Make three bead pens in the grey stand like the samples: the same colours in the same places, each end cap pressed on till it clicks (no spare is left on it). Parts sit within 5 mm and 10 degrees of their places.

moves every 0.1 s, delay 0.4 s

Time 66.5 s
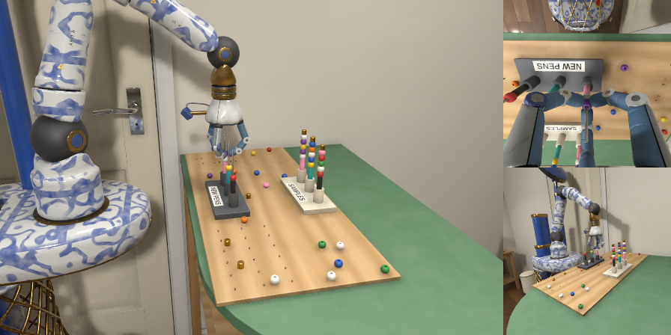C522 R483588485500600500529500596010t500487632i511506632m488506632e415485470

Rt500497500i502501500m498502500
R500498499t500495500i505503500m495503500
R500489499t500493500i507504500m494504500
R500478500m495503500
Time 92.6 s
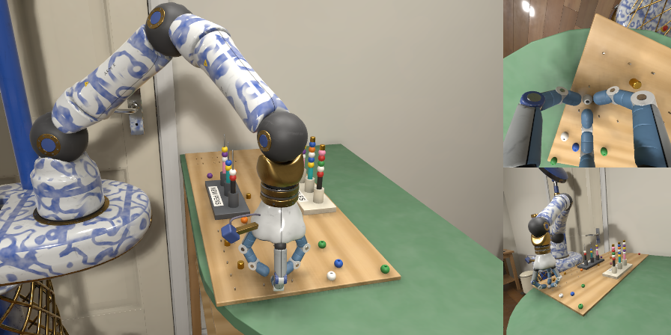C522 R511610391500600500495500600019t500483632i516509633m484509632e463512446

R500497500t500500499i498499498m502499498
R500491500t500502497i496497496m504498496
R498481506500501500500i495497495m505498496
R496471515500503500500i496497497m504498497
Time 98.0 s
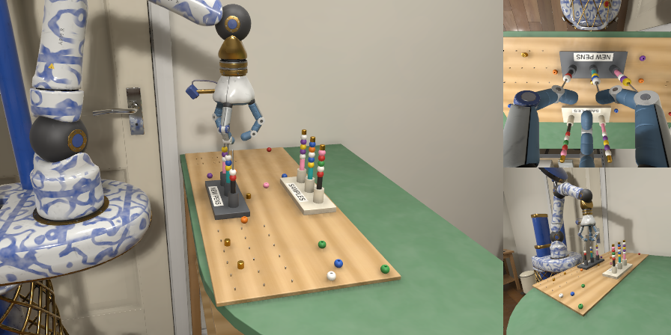C522 R492571465500600501530499595029t500477632i520511633m480511633e414484466

R536525460e548528496
R536527461499500499500
R535529462
R534531463
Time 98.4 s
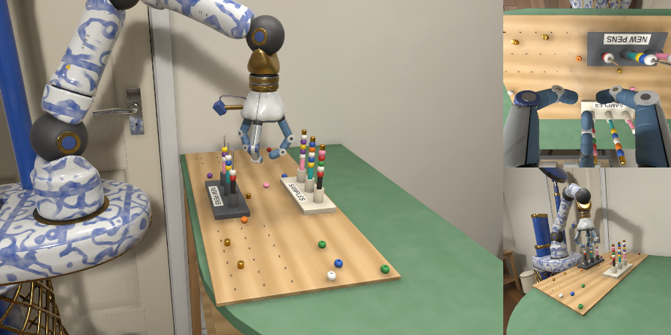C522 R508578448499600501530500595030t500477632i520511633m480511633e434492473

R532533465
R529533469
R520529478
R511522488
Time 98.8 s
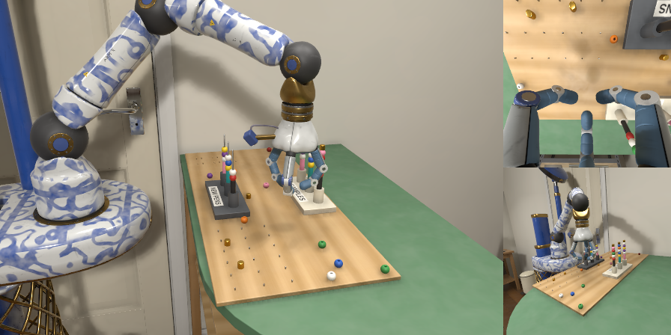C522 R523589432499600500530500595030t500477632i520511633m480511633e454505469

R504512495
hold
hold
hold
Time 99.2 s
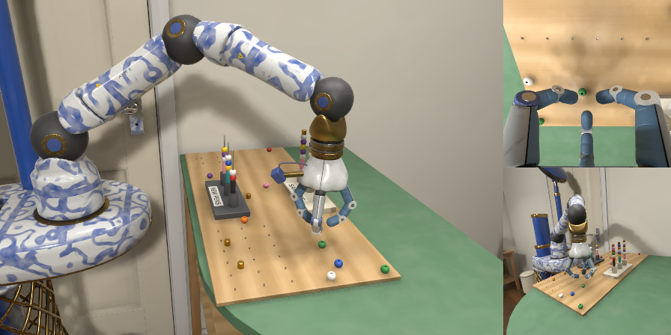C522 R534602420499600500530500595030t500477632i520511633m480511633e467518460

hold
R501509500t500504500i497499500m503499500
R501517501t500506500i495498500m505498500e506509503
R500517501
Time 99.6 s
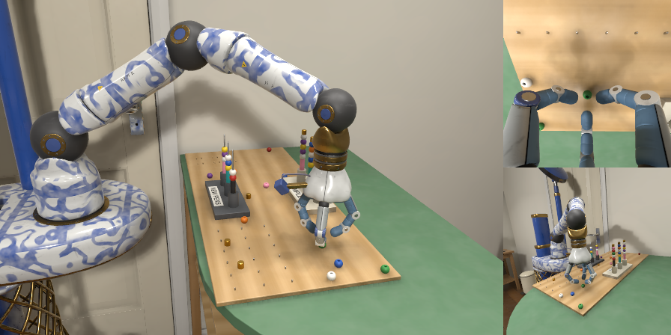C522 R535605419500600500530500595030t500477632i520511633m480511633e468519459

R500511500t500504500i496497500m505497500
R500505500t500503500i496497500m505497500
R500502500t500503500i496497500
Rt500504500i495497500m505497500
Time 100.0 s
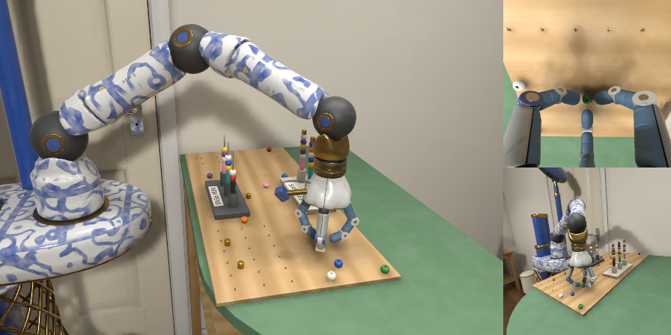C522 R536610419500600500530500595021t500482632i516510633m484510633e470522460

R499500500t500504500i495498500m505497500
R499495501t500499500i499500499m501499499
R496488503t500501498i497498497m503498497
R488479510t500502497i495497495m505497495
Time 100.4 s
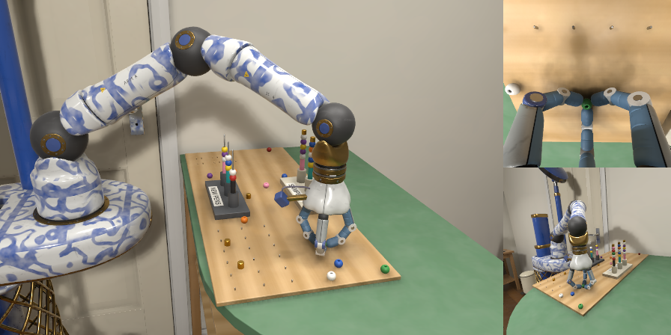C522 R536611419500600500530500595012t500485633i512507633m488507633e470522460

R479472517i496497497m504498497
R472467523t500503499i496498498m504498498
R467466526
R465466528t500503499e462468520
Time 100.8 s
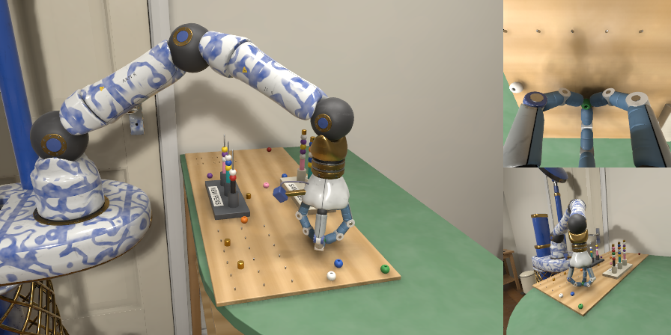C522 R535608420500600500530500595011t500485632i511506632m489506633e469521460

R465466529
R465466529
R465466529
R464467529
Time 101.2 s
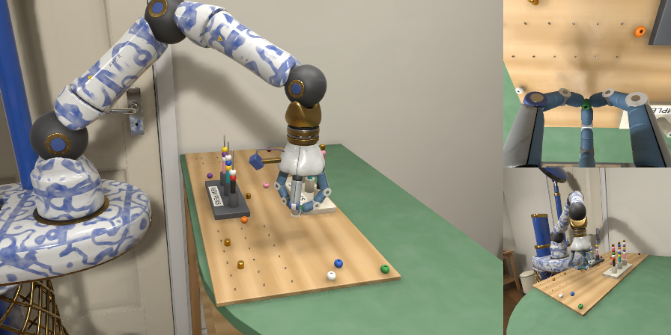C522 R522595429501600500530500595010t500486632i511506632m489506632e457507467

R464469529
R464470529
R467473527
R474483521
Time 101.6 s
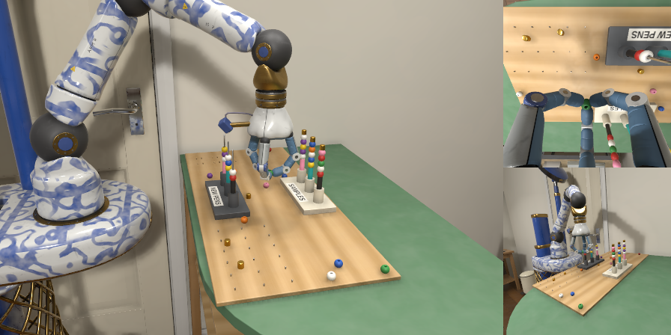C522 R508581442501600500530500595010t500486632i511506632m489506632e438494472

R482492514
R491497508
hold
hold
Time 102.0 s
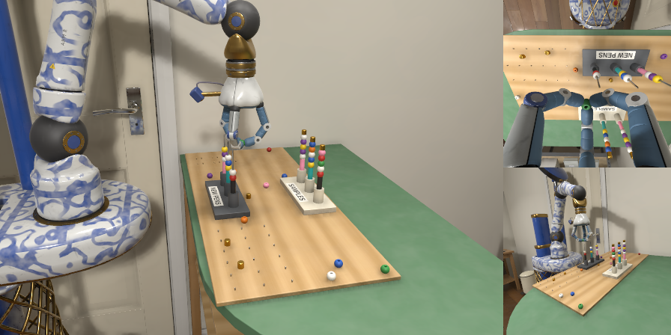C522 R493569453501600500530500596010t500486632i511506632m489506632e417485465

hold
R500507500
R500515501
R501517501e506502511
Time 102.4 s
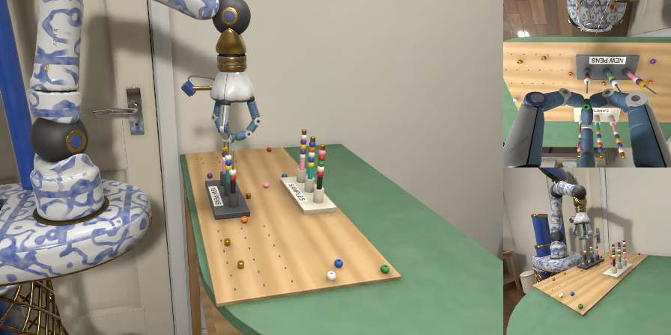C522 R490568456500600500530500595010t500486632i511506632m489506632e412483460

R500515500e505502511
R500518500
R500522500
R500523500
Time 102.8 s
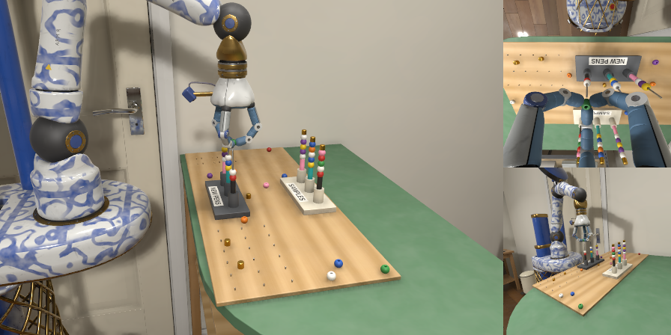C522 R490573456500600500530500595010t500486632i511506632m489506632e414483463

R500520500t500503498i497497498m504497497
R500512500
hold
hold
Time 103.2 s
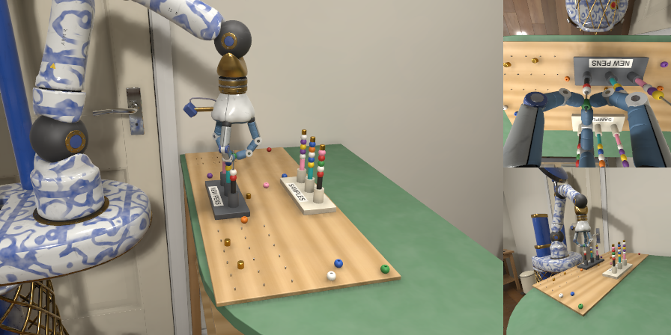C522 R490580456500600500530500595010t500486632i511506632m489506632e416484466

hold
R500501500t500502499i498499499m502499499
Rt500500501i499500500m501500500
Rt500499500i501500500m499500500
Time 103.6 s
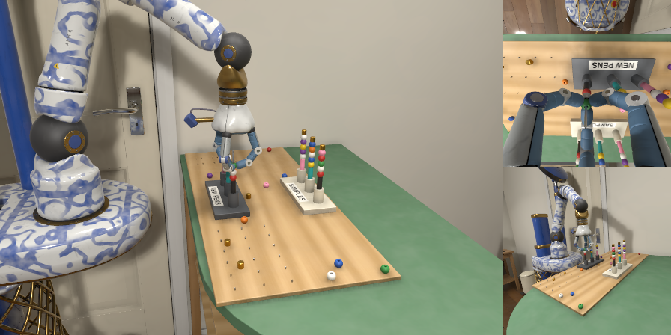C522 R490585456500600500530500595010t500486632i512506632m489506632e418485469

Rt500498500i502501500m498501500
Rt500497499i502501499m498501499
R500498500t500497499i503502499m497502499
R500490500t500493500i507504500m493504500
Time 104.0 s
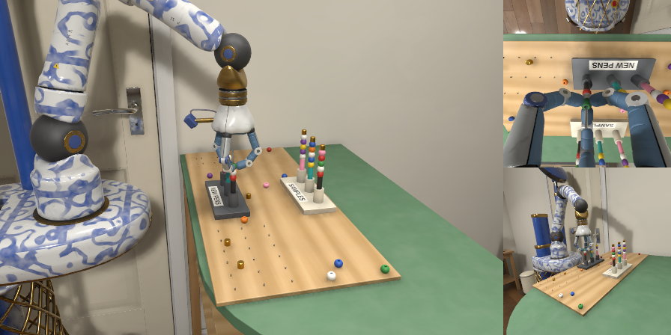C522 R490585456500600500530500595011t500485633i512506633m489507633e419486469

R500479500
R499464502
R497456507i502502500
R491461522
